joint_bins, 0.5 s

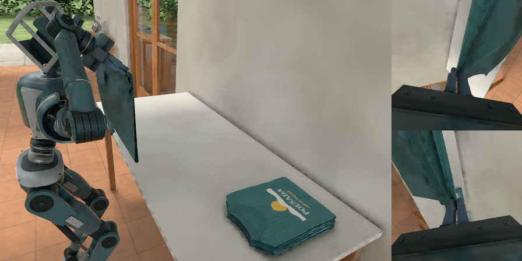R joints 156 72 -68 124 -66 116 -32, 241 -304 526, 79 -1 -62, 62 0 79, 5. L joints 158 76 -71 124 115 -116 -36, 236 323 523, 79 0 -61, -61 0 -79, 6. Torso joints 367. Base. Camera 34 -1186 757, 44 78 -45, 89 -46 6

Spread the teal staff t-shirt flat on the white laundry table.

124 134 128 136 129 124 130 16 124 134 128 135 129 131 128 17 128 128 128 128
